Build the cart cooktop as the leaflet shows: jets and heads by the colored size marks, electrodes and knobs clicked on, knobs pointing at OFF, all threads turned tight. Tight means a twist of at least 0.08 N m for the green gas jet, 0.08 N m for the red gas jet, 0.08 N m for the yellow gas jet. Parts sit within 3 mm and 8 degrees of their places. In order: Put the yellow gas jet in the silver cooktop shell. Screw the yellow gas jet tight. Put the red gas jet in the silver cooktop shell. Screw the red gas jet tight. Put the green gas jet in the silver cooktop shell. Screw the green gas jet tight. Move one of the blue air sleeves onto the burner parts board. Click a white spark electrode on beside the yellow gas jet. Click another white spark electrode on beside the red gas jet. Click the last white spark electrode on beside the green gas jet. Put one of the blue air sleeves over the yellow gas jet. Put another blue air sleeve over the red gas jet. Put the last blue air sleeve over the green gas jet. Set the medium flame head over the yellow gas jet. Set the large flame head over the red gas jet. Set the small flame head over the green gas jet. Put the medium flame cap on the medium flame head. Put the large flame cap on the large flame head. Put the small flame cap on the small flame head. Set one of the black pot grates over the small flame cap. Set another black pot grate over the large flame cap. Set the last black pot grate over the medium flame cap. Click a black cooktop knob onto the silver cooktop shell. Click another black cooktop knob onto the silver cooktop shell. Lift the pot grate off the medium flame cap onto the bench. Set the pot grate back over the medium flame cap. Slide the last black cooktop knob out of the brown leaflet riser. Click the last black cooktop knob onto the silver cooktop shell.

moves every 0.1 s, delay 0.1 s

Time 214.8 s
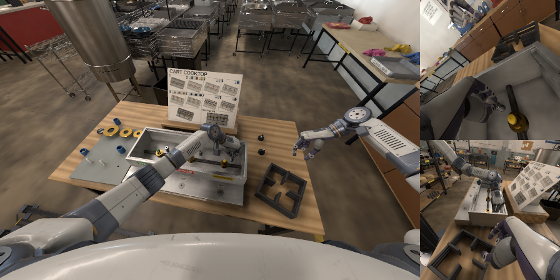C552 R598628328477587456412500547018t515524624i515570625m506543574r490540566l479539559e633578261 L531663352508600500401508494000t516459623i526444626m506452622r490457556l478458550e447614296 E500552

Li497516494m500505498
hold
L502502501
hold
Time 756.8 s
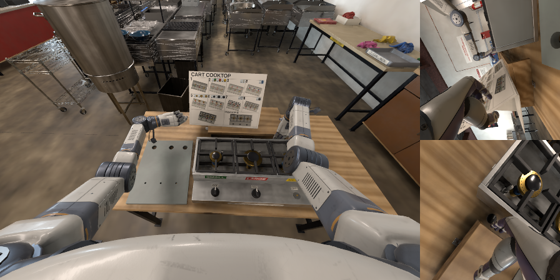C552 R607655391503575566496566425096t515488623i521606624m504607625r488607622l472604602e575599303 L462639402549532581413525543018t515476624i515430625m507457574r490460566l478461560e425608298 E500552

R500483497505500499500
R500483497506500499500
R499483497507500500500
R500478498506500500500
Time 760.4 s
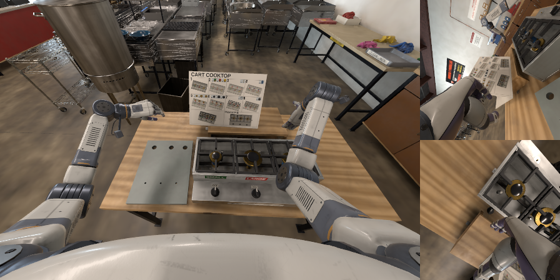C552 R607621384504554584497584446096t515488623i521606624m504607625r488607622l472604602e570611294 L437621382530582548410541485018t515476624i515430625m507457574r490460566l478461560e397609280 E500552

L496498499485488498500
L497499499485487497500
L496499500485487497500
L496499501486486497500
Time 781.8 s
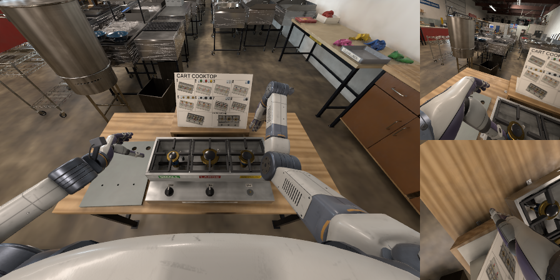C552 R562633404472556578519583447028t556604574i526640601m504653602r482645597l461620589e556605302 L425614334552572546558510419096t515512623i521394624m504394625r487393621l472396602e364580225 E500552

R451514489499509501500e490512489 L486506475497517511500e502480470
R455516490499508500500e474508490 L485505475497516511500e504483471
R462518493500506500500e462505490 L485505475498515511500e507488471
R475519496500503500500e470502492 L484506473502514510500e515501463
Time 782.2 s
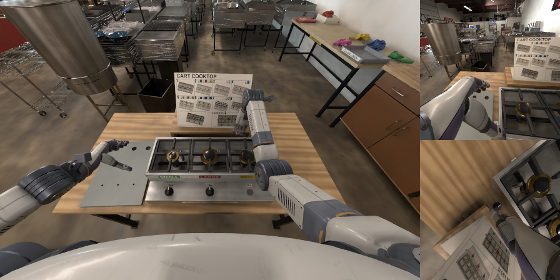C552 R544638401481557580513582444028t556604574i526640601m504653602r482645597l461620589e550609298 L419617324550580533538514408096t515512623i521394624m504394625r487393621l472396602e364570213 E500552

R488519499 L483507471506513510500e525514454
R497511500 L485506470509511509500e533521451
R501505499 L486506470510510509500e536520455
L486507471510510508500e537518459
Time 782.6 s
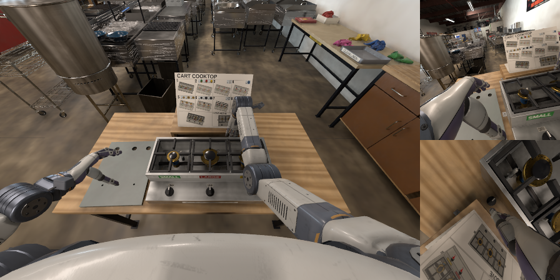C552 R536646400485557581511582444028t556604574i526640601m504653602r482645597l461620589e542610296 L412620311544585529515524404096t515512623i521394624m504394625r487393621l472396602e373574195 E500552

L484507472510510508500e541521464
L484507472511510508500e549531469
L484507470512511508500e559544475
L484507467513511509500e562548485
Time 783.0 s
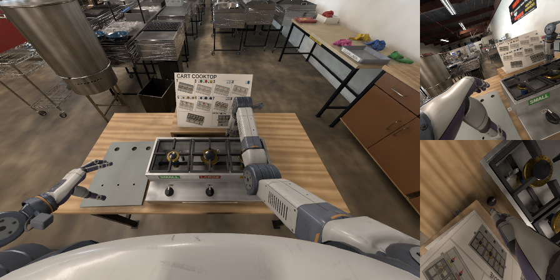C552 R536646400484557581511582444028t556604574i526640601m504653602r482645597l461620589e542610295 L405623300538585536499539408096t515512623i521394624m504394625r487393621l472396602e390584179 E500552

L483508466513512509500e559545495
L482509465513512509500e550540505
L481509465513512509500e538532510
L481509465513512509500e522519507
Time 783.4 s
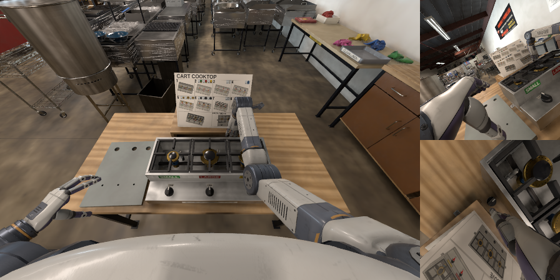C552 R536646400484557581511582444028t556604574i526640601m504653602r482645597l461620589e542610296 L397625287535581547480555419096t515512623i521394624m504394625r487393621l472396602e414602176 E500552

L484508470511511508500
L487506477508509507500
L492503487504505504500
R500500501
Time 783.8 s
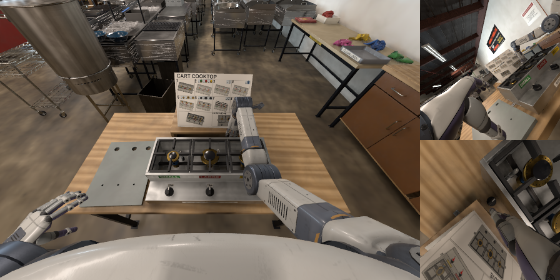C552 R536646400484557581511582444028t556604574i526640601m504653602r482645597l461620589e542610296 L391628274533576556463565433096t515512623i521394624m504394625r487393621l472396602e421608178 E500552

hold
hold
hold
hold
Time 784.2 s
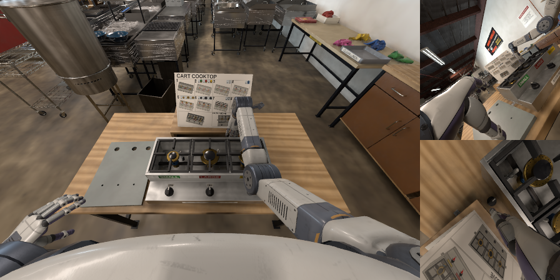C552 R536646400485557581511582444028t556604574i526640601m504653602r482645597l461620589e542610296 L390628273533576556461565435096t515512623i521394624m504394625r487393621l472396602e421608178 E500552

hold
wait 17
R510502500
R520504500e518503500
R531507500e530505500
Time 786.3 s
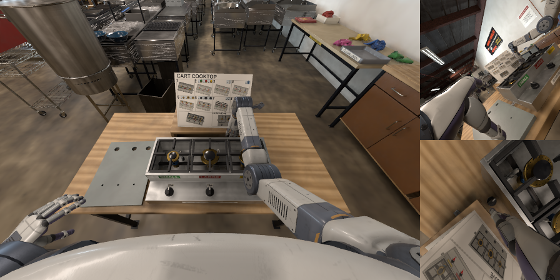C552 R537646400485557581511582444028t556604574i526640601m504653602r482645597l461620589e543610296 L390628273533576556461565434096t515512623i521394624m504394625r487393621l472396602e421608178 E500552

R535508499499500500500e534505500 L501500500
R527512499e524504499
R513513500
R503510500
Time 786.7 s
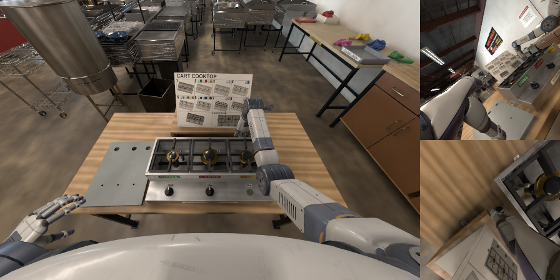C552 R548649399485558580511582443028t556604574i526640601m504653602r482645597l461620589e554612295 L390628273533576556461565434096t515512623i521394624m504394625r487393621l472396602e420608178 E500552

hold
hold
hold
R500500500
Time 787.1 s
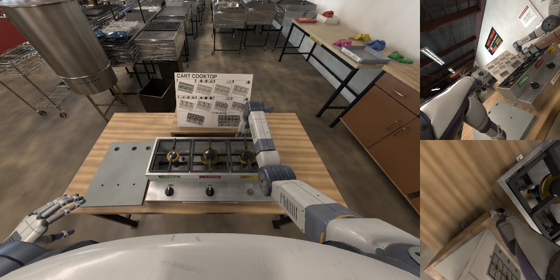C552 R550652399485558580511582443028t556604574i526640601m504653602r482645597l461620589e555612295 L390628273533576556461565434096t515512623i521394624m504394625r487393621l472396602e421607178 E500552

hold
R499501500
R500504500
R500506500
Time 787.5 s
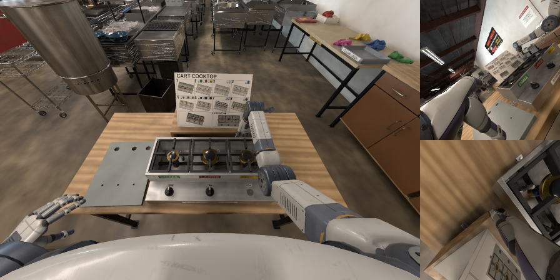C552 R550652399485558580511582443028t556604574i526640601m504653602r482645597l461620589e555612295 L390628273533576556461565434096t515512623i521394624m504394625r487393621l472396602e421607178 E500552

R500506500
R500500500
hold
hold
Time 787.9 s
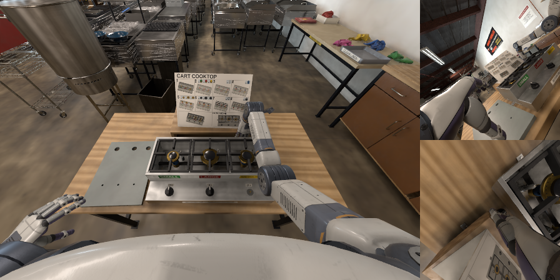C552 R550653399485558580511581443028t556604574i526640601m504653603r482645597l461620589e555612296 L390628273533576556461565434096t515512623i521394624m504394625r487393621l472396602e421608178 E500552

hold
hold
hold
hold
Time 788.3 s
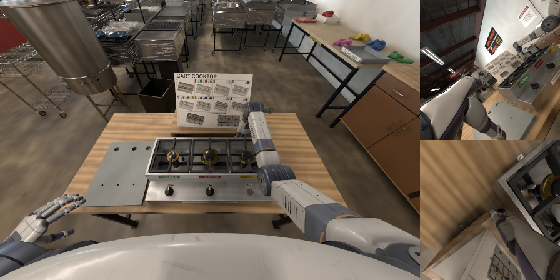C552 R550653399485558580511581443028t556604574i526640601m504653602r482645597l461620589e555612295 L390628273533576556461565434096t515512623i521394624m504394625r487393621l472396602e421607178 E500552

R503501500501500500500
R507502500
R513502500m501500500
R517503501
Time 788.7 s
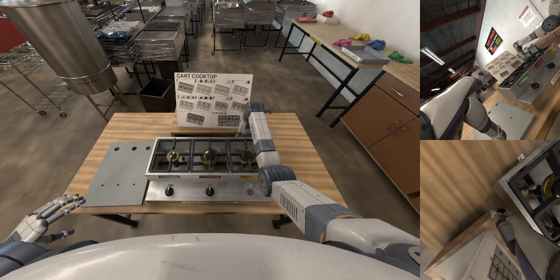C552 R551653399485557580511582444028t556604574i526640601m503653602r482645597l461620589e555613295 L390628273533576556461565434096t515512623i521394624m504394625r487393621l472396602e421608178 E500552

R520502501m503501499
R521502500
R522502501501499500500
R522502501m503501499
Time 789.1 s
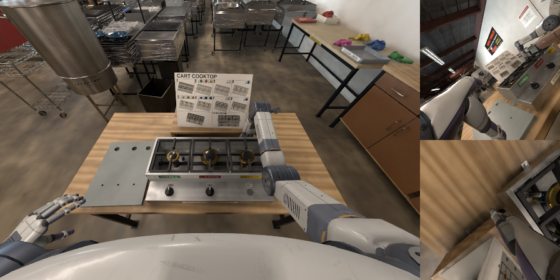C552 R558653399485558580510582443028t556604574i526640601m503653602r482645597l461620589e559612295 L390628273533576556461565434096t515512623i521394624m504394625r487393621l472396602e421608178 E500552

R521502504
R520502507
R519502510m503501499
R519502510
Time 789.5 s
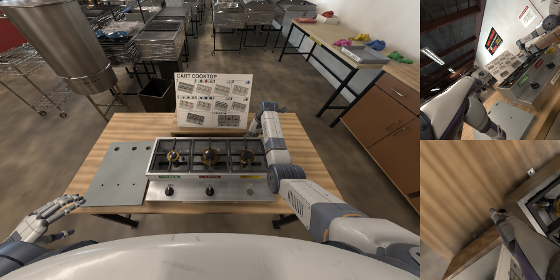C552 R566653401484557580511582444029t556604574i526640601m504654601r482645597l461620589e563611296 L390628273533576556461565434096t515512623i521394624m504394625r487393621l472396602e421608178 E500552

R520502510m503500499
R520502510m502500499
R518502511
R517502510m502498502
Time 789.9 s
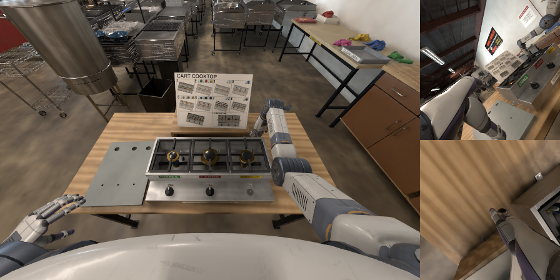C552 R574653405484558580510582443029t556604574i526640601m505655600r482645597l461620589e566606300 L390628273533576556461565434096t515512623i521394624m504394625r487393621l472396602e421608178 E500552

R511502506m502498502
hold
R501501501m502498502
Rm502498502
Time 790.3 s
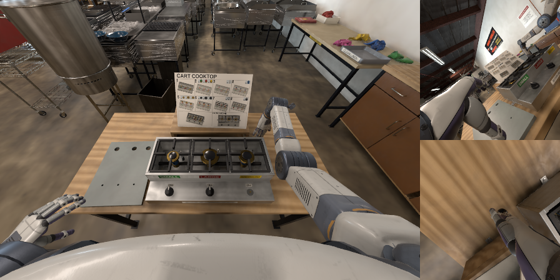C552 R579653407484558580511582443029t556604574i526640601m505654600r482645597l461620589e568602303 L390628273533576556461565434096t515512623i521394624m504394625r487393621l472396602e421608178 E500552

R500500501m501498502
R500493500m501498503
R500483500m500498502
R500471500m499500500
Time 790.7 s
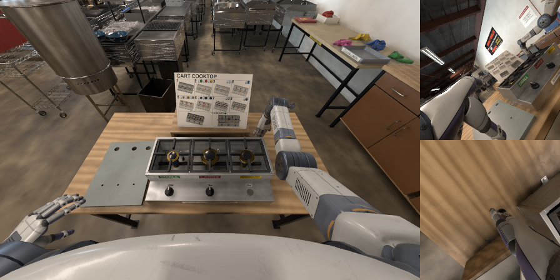C552 R579652407484557580511582444028t556604574i526640601m506652602r482645597l461620588e568602302 L390628273533576556461565434096t515512623i521394624m504394625r487393621l472396602e420607178 E500552

R499464500m498501499
R499466500
R500474500
R500486500m500501500
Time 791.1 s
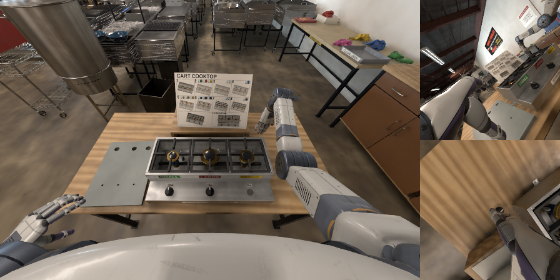C552 R579639407484557581511582444028t556604574i526640601m505653602r482645597l461620588e568602303 L390628273533576556461565434096t515512623i521394624m504394625r487393621l472396602e421607178 E500552

hold
hold
hold
hold
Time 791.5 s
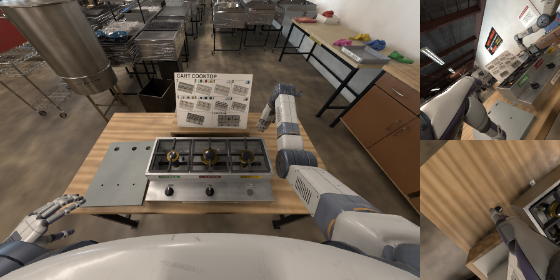C552 R579636407484557581511582444028t556604574i526640601m505654602r482645597l461621588e568601303 L390628273533576556461565434096t515512623i521394624m504394625r487393621l472396602e421607178 E500552

R500500500m500500499
hold
Rm499500500
hold
Rm500500501
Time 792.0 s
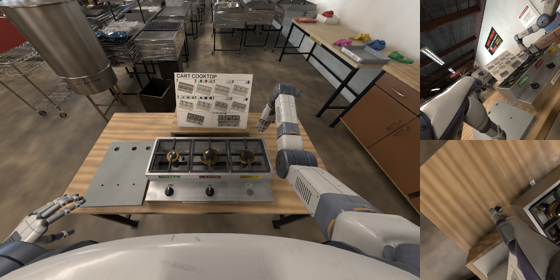C552 R579636407484557581511582444028t556604574i526640601m504654601r482645597l461621588e568601303 L390628273533576556461565434096t515512623i521394624m504394625r487393621l472396602e421607178 E500552

hold
hold
Rm500501498
hold
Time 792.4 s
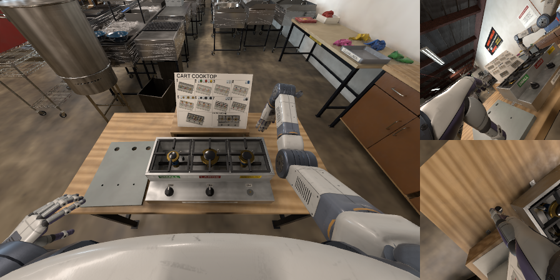C552 R579636407484557581511582444028t556604574i526640601m504654602r482645597l461621588e568601303 L390628273533576556461565434096t515512623i521394624m504394625r487393621l472396602e421607178 E500552

hold
Rm500501498
Rm500501498
Rm500502497
hold
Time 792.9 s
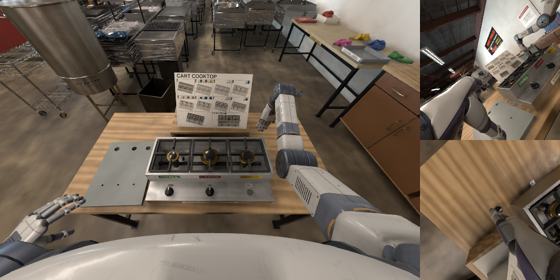C552 R579636407484557581511582444027t556604574i526640601m504651605r482645597l461621588e568601303 L390628273533576556461565434096t515512623i521394624m504394625r487393621l472396602e421607178 E500552

Rm500503496
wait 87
Rm500501498
Rt504497501i499501499m500497502
Rt520478513i496492507m499472517r501488510
Rt521449532i492479517m499425513r503444523l502477514
Rt497422545i491469520m501402478r506405500l512437511
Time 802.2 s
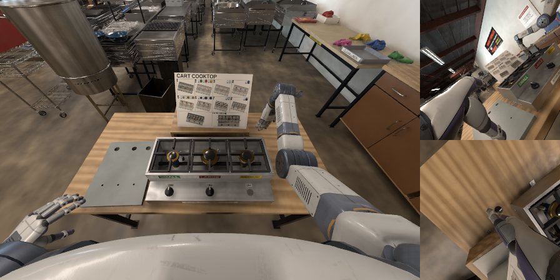C552 R579636407484557581511582444027t561600577i525639602m504643613r482643600l461621588e568601303 L390628273533576556461565434096t515512623i521394624m504394625r487393621l472396602e421607178 E500552

Rt452409539i493475514m503427454r507411460l517421482
Rt445433522m502468458r505450450l513443458
Rt456459503l509479464
Rt480482496m500498493r500499491l505498485
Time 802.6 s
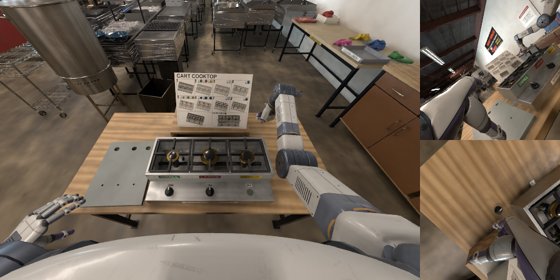C552 R579636407484557581511582444061t529500626i515606624m506545581r490540574l477539570e568601303 L390628273533576556461565434096t515512623i521394624m504394625r487393621l472396602e421607178 E500552

Rt490491497m500499494r500500495l502500495
Rt496496499l501500496
Rl501500498
Rl500500499
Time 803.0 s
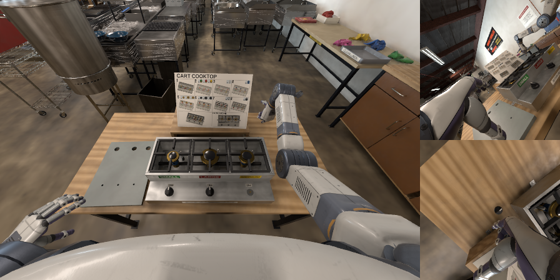C552 R579636407484557581511582444072t516488623i515606624m506543575r490540567l479539561e568601303 L390628273533576556461565434096t515512623i521394624m504394625r487393621l472396602e421607178 E500552

hold
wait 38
R501499500501498499500
R503498500501495497500
R505497499502492496500
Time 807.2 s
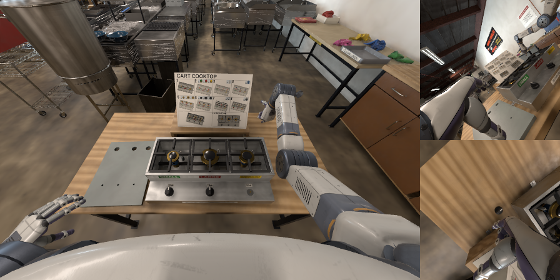C552 R579635407483557581513582445072t515488623i515606624m506543574r490540566l479539560e568601303 L390628273533576556461565434096t515512623i521394624m504394625r487393621l472396602e421607178 E500552

R507495499502489495500
R508494498503485493500
R509493497503482491500
R510493496503479490500
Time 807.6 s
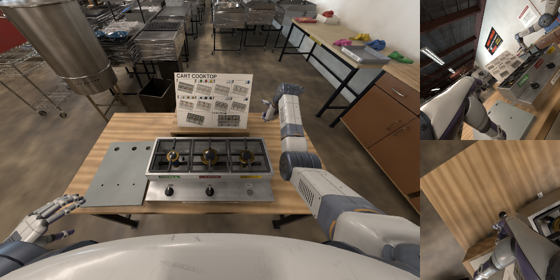C552 R581633406474556579529582451072t515488623i515606624m506543574r490540566l479539560e571602302 L390628273533576556461565434096t515512623i521394624m504394625r487393621l472396602e421607178 E500552

R510492494504476489500
R509491493504474487500
R509491491504471485500
R508492489503468484500
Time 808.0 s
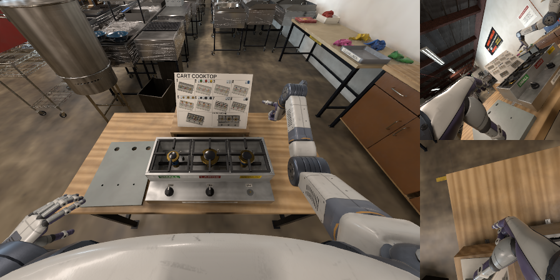C552 R584630403458558569557577471072t515488623i515606624m506543574r490540566l479539560e578604298 L390628273533576556461565434096t515512623i521394624m504394625r487393621l472396602e420608178 E500552

R507492486502466483500
R506493484502465482500e518504487
R505494483502464481500e518504487
R504496480501462480500e520504486
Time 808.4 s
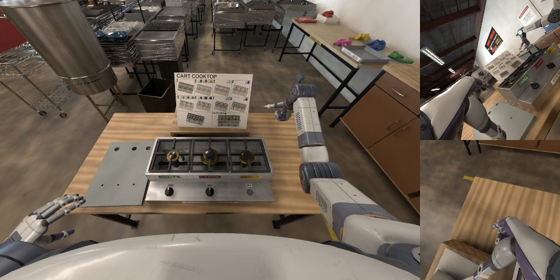C552 R587627396445569547580559507072t515488623i515606624m506543574r490540566l479539560e586606293 L390628273533576556461565434096t515512623i521394624m504394625r487393621l472396602e420608178 E500552

R503497478500461479500e521502485
R502499476499461479500e520501485
R501499476499461479500e520500485
R501501475498461479500e520500485
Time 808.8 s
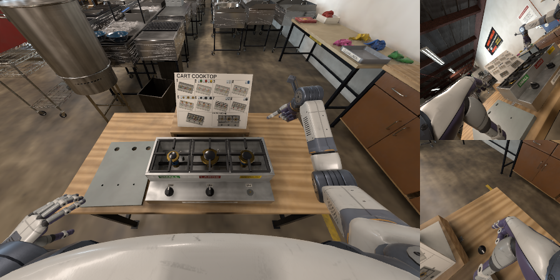C552 R588627386451586516578535552072t515488623i515606624m506543574r490540566l479539560e594607287 L390628273533576556461565434096t515512623i521394624m504394625r487393621l472396602e420607178 E500552

R502502475498462480500e519498485
R502503474497463481500e518498485
R502503475496464482500e517497486
R502503476496466483500e515497487
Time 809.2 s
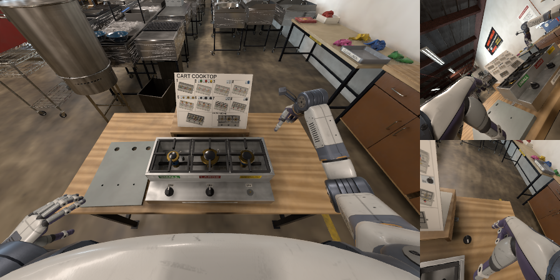C552 R589628374476597492547519586072t515488623i515606624m506543574r490540566l479539560e602606281 L390628273533576556461565434096t515512623i521394624m504394625r487393621l472396602e421607178 E500552

R502503478496469484500e514497488
R501504480496471486500e513497489
R502503482496474487500e512497490
R502502485497477489500e510496491
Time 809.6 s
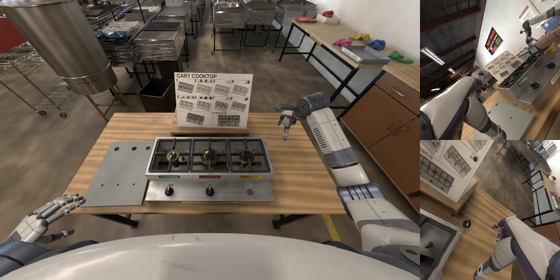C552 R591629366501598482514518597072t515488623i515606624m506543574r490540566l479539560e608605276 L390628273533576556461565434096t515512623i521394624m504394625r487393621l472396602e421607178 E500552

R501502486497481491500e508497492
R501502489497485493500e506498494
R500501492498488495500
R500501495499492497500
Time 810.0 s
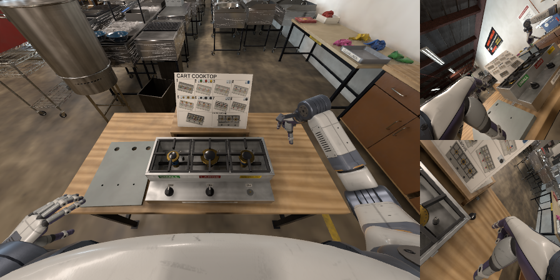C552 R592630360521596481487522597072t515488623i515606624m506543574r490540566l479539560e611604272 L390628273533576556461565434096t515512623i521394624m504394625r487393621l472396602e420607178 E500552

hold
R501501499
R500500500500500500500
R500500500
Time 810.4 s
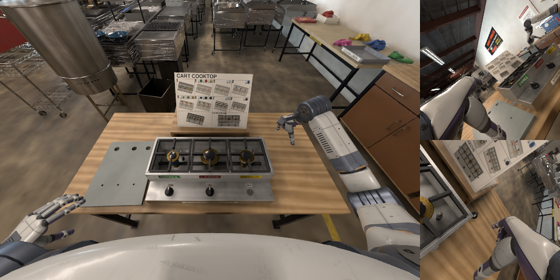C552 R592630359524595482483523596072t515488623i515606624m506543574r490540566l479539560e612603271 L390628273533576556461565434096t515512623i521394624m504394625r487393621l472396602e421607178 E500552

hold
Rt500505502i500494502
R500500500499500500500t500512502i500488502
Rt500511501
Rt500512500i500488500
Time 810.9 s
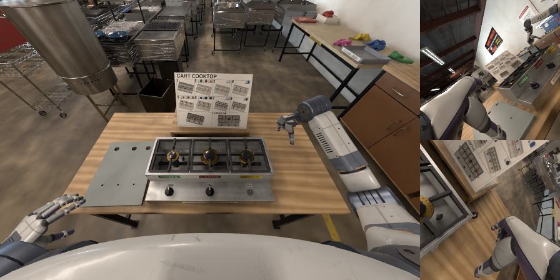C552 R592630359524595481483524596060t516495625i515597626m506543574r490540566l479539560e612603272 L390628273533576556461565434096t515512623i521394624m504394625r487393621l472396602e420607178 E500552

Rt500510500i500490500
Rt499511500i500489500
Rt500513500i500489500
Rt500511500i500490500 B500500501
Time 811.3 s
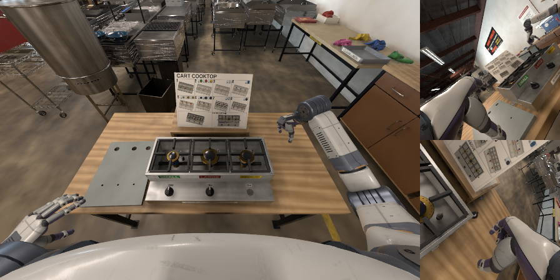C552 R592630359524595481483524596041t515508625i515584626m506543574r490540566l479539560e612603272 L390628273533576556461565434096t515512623i521394624m504394625r487393621l472396602e420607178 E500552

Rt500510500i500489500 B500495509
Rt500509500i500489500 B500488525
Rt500509500i500494500 B500479542
Rt500503500i500495500 B500472556
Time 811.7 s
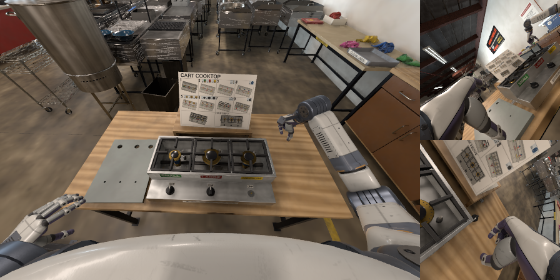C552 R593630359524595481483524596024t515519625i515573626m506543574r490540566l479539560e613603272 L390628273533576556461565434096t515512623i521394624m504394625r487393621l472396602e421607178 E500552

Rt500504500 B498467566
Rt500505498i500491498r500500499l500500499 B496466569
Rt500502500i500499500 B495467566
B494472558
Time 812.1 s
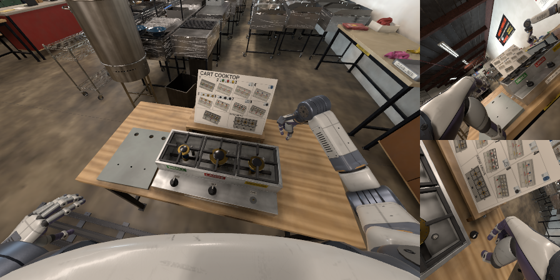C552 R592630359524595481483524596012t515527624i515565625m506543574r490540566l478539560e611603270 L390628273533576556461565434096t515512623i521394624m504394625r487393621l472396602e417607180 E500552

B494478546
Rr500500501 B496486530
hold
hold
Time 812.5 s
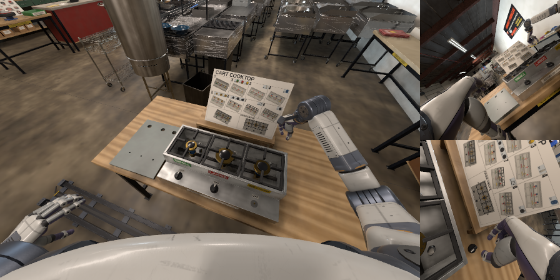C552 R592630359524595481483524596015t515526625i516567626m506543574r490540566l478539559e612603272 L390628273533576556461565435096t515512623i521394624m504394625r487393621l472396602e420608178 E500552

hold
hold
hold
hold
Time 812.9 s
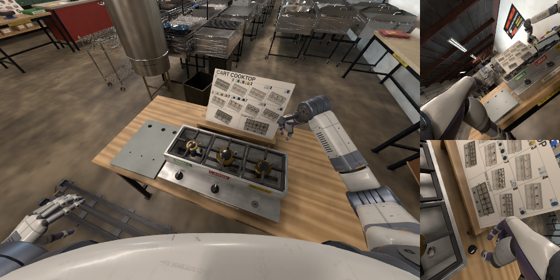C552 R592630358524595481483524596015t515526625i516568626m506543574r490540566l478539559e613603272 L390628273533576556461565434096t515512623i521394624m504394625r487393621l472396602e421607178 E500552

hold
hold
hold
R501502500501498500500
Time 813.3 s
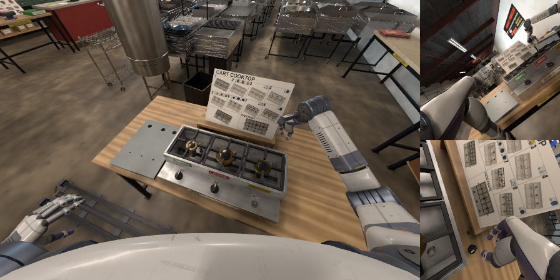C552 R592630359524595481483524596015t515526625i516568626m506543574r490540566l478539559e612603272 L390628273533576556461565434096t515512623i521394624m504394625r487393621l472396602e421607178 E500552

R503506499501495500500
R506512499502489501500
R508517499503484501500
R509520499504482501500
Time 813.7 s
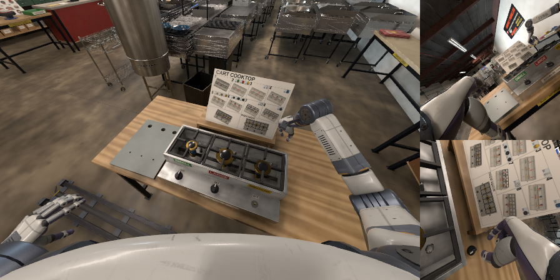C552 R594634359525596485472522594015t515526625i516568626m506543574r490540566l478539559e614603269 L390628273533576556461565434096t515512623i521394624m504394625r487393621l472396602e421607178 E500552

R510522498505481501500
R510522498505481501500
R511522499505480501500
R511522499504480502500
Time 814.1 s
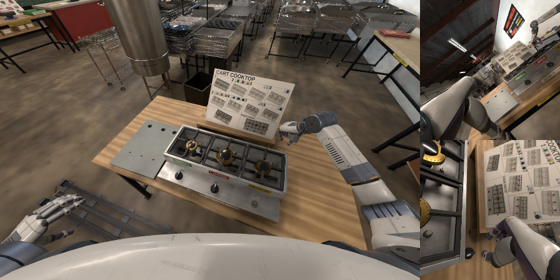C552 R597641358526596497451516585015t515526625i516568626m506543574r490540566l478539559e617603262 L390628273533576556461565434096t515512623i521394624m504394625r487393621l472396602e421607178 E500552

R511522499504480502500
R510522499504481502500
R511522499504481503500
R511521499503480503500
